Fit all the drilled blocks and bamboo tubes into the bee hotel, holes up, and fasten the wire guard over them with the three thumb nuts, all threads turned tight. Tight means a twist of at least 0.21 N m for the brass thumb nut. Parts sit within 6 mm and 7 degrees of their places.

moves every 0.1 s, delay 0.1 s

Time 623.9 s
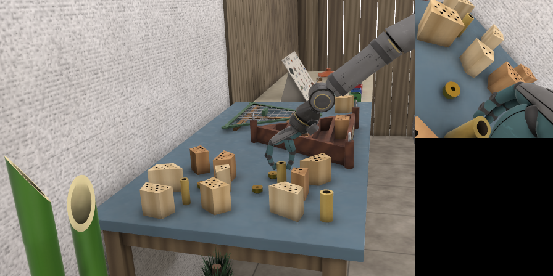C517 R546605532500600500407500537023t513521604i520556605m506558605e635514513

Rt500499500i500501500m500496500
Ri500501500m500496500
Rt500503499i499497499m499500500
Rt500510498i499494499m500499499
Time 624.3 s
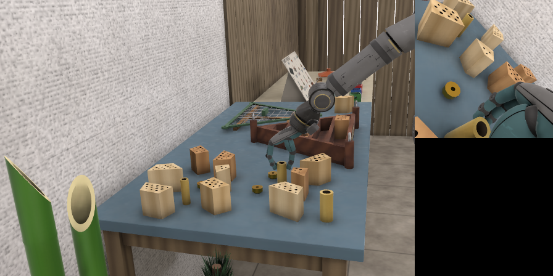C517 R546605532500600500407500537022t513520605i520556605m506554605e635514513

Rt500511498m500499499
R500494501t501511498i499494499m500497499
R500483501m500496498
R501466503500502500500t502510497i499492498m500495498
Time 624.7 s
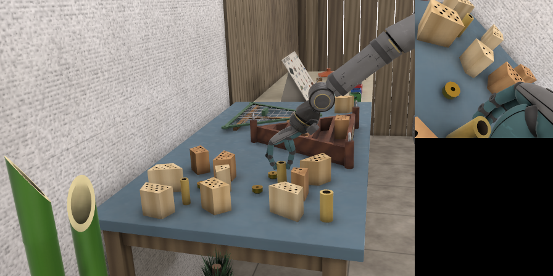C517 R545604532500600500407500537019t512523604i520555606m505555605e635514513

R502448507500505500500t501511497
R507441520500511500500
R512446540500518500500
R518459559500524500500t502512497m499495499e513490498
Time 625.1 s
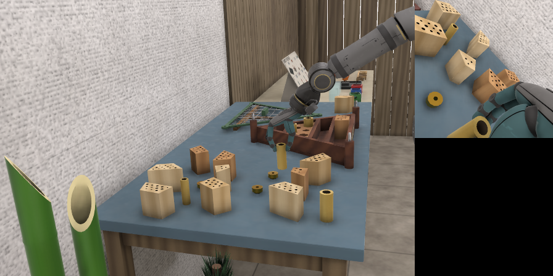C517 R546590535500600500410500543019t512523604i520555606m506554605e640510513

R521472572500527500500t502514496i499491497m499494498e505496500
R523483578500528500500
R524491581500528500500t502515496m500494498
R524495583500528500500
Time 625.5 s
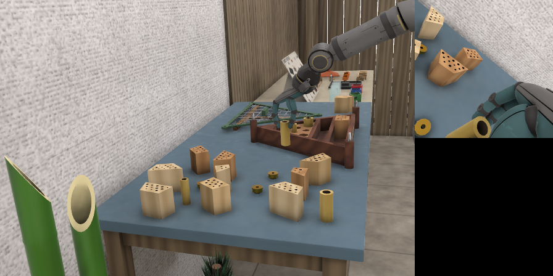C517 R553581556500600499425500566018t513523604i521554605m505554605e643507513

R524498583501528500500
R524499584501529500500
R524500583501529500500
R524500583500529500500
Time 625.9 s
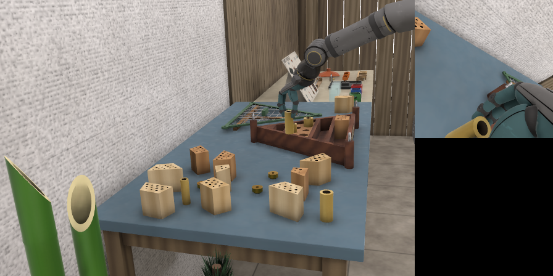C517 R560580581499600500448500585018t513523604i521554605m505554605e638508517

R524500583500528500500
R524500583500528500500e467518530
R524500583500528500500
R524502581501528500500
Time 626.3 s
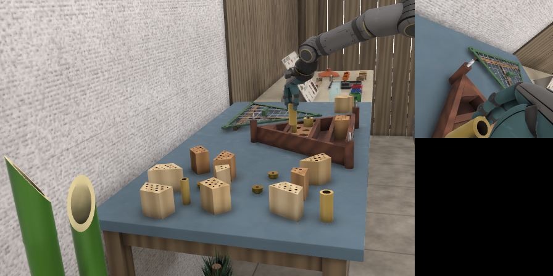C517 R567580606499600500475500597018t513523604i521554605m505554605e629512525

R523507579500527500500
R520514566500523500500
R514523546500516500500
R508524525501509500500
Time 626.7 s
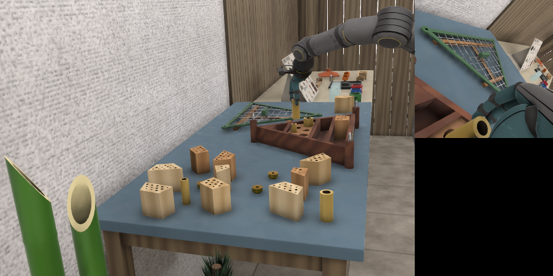C517 R574583629500600500503500600018t513523604i521554605m505554605e619519537

hold
hold
R500503501
hold
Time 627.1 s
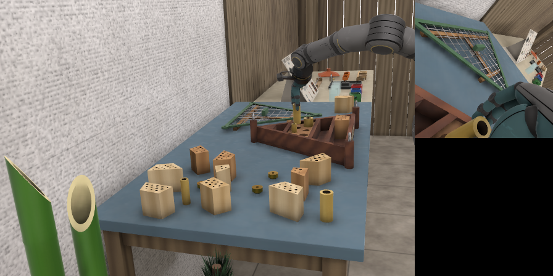C517 R575588633500600500508500600018t513523604i521554605m505554605e616523542

hold
hold
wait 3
R500500500t503515496i497491497
hold
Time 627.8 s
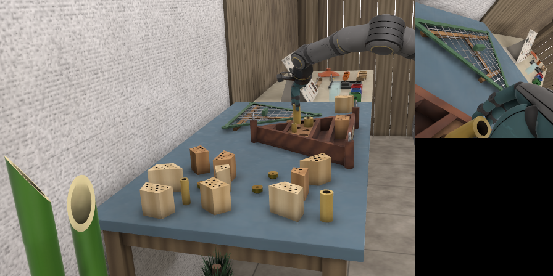C517 R575588633500600501508499600018t513523604i521554605m505554605e616523541

hold
R501501500499500501500
R501502500499500502500
R501504500
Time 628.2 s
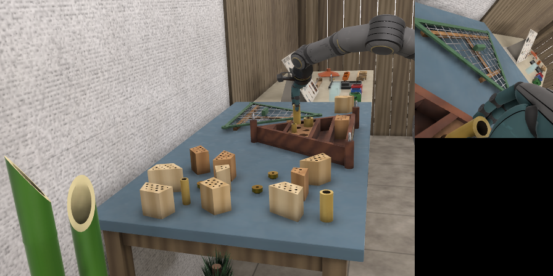C517 R575589633499600500508500600018t514523604i519554605m505553605e616523541

R501506500
R500507500
R500508501
R500508501t500515496m500495498
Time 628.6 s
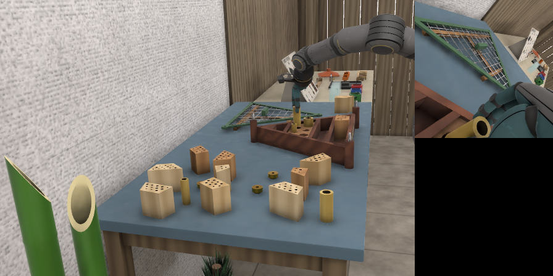C517 R575590633498600500508500600018t514523604i519554605m505553605e616523542

R500508501
R500508500
R501508500
R501508500
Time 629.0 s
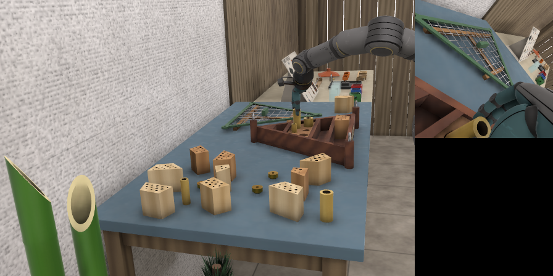C517 R575593633498600500508500600018t513523604i519554605m505554605e616524542

R500508501
R500508501
R500508501
R500508500
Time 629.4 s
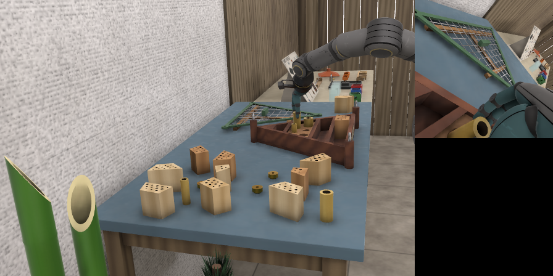C517 R575596633498600500508500600018t513523604i519554605m505554605e615525542

R500508500
R500508500
R500507500
R500507500
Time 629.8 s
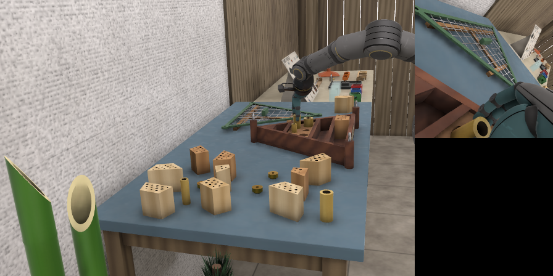C517 R575598633498600500508500600018t513523604i519554605m505554605e615526542

R500508500
R500508500
R500508500
R500508500
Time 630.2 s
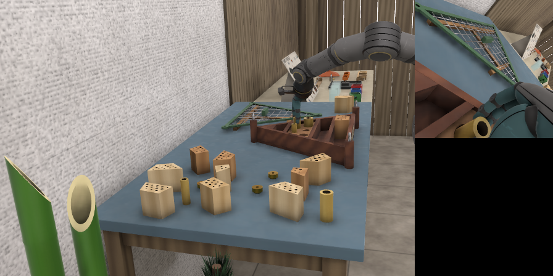C517 R575600633498600500508500600018t513523604i519554605m505554605e614527542

R500508500
R500507500
hold
hold
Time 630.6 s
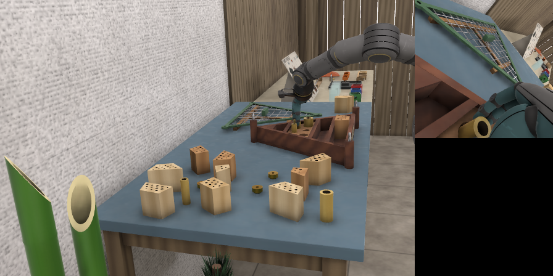C517 R575602633498600500508500600018t512523604i519554605m505554605e614528543

hold
R500500500t500507498i500495499m500497499
R501498501t501500500i500500501m500500501
R501497501t500499500i500501500m500501500
R501495501t500498500i499501500m500502500
R500487501500499500500t500498500i499502499m500502499e502496496
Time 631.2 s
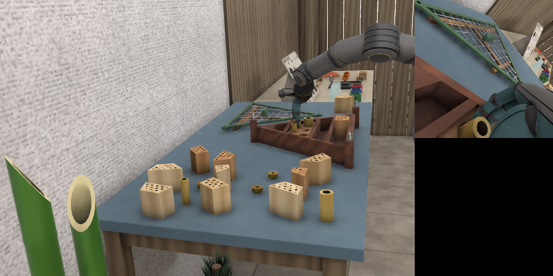C517 R575602633498600500508500600021t513521605i520556606m505555605e614528543

R500477498500496500500t500501500i500499500m500499500
R499472488500482500500t500496500i500505500m500504500
R499472475500466500500t500491500i500510500m500510500
R500480463500453500500t500485500i500515500m500516500
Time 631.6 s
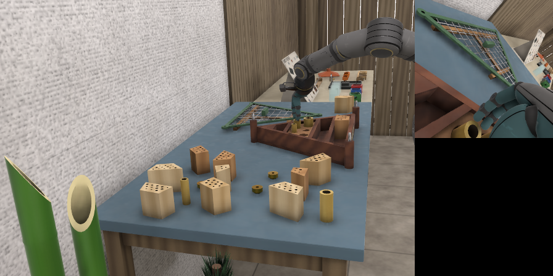C517 R575595630498600499494501600029t512518605i519560606m505559605e617520541

R500488454500446499500t500487500i501513500m500514500
R500495450500443499500
R498497448500441500500
R497495450501443501500e563456564
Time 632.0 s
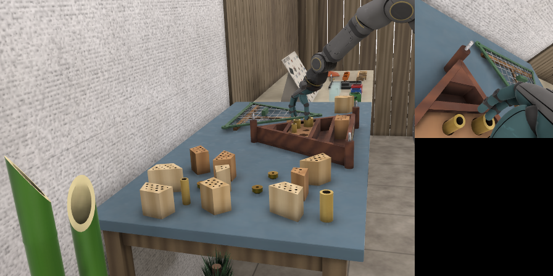C517 R575593618500600498447502585054t512506605i520573606m505573605e629503546

R496492453501446502500
R496491455502448501500e546484549
R496493454501446501500e535493542
R496494451500443501500
